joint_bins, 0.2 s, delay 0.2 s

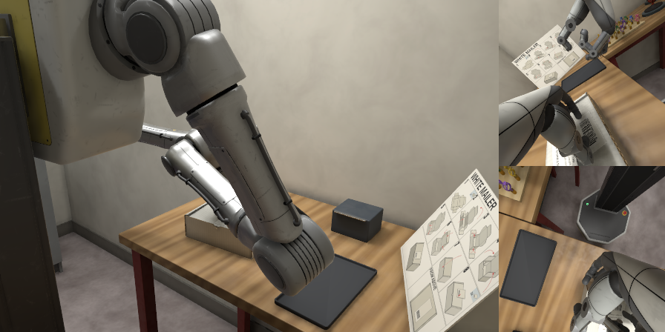R joints 10 29 -62 133 1 -111 -88, 407 -180 167, 77 -36 -53, -48 23 -85, 24, tips 15 23 122, 17 78 124, 7 47 80, -11 43 71. L joints 43 28 -74 101 57 -47 -15, 491 -49 88, 0 -1 -100, 0 100 -1, 21, tips 15 -25 122, 17 -77 123, 7 -47 80, -11 -44 71. Torso joints 915. Base. Camera -362 -635 618, 80 49 -34, 52 -85 1

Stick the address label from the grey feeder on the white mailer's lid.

128 128 128 128 128 128 128 58 128 128 128 128 128 128 128 128 128 128 128 128 127 128 127 127 127 129 127 51 128 128 128 128 128 128 128 128 128 128 128 128 128 128 128 128
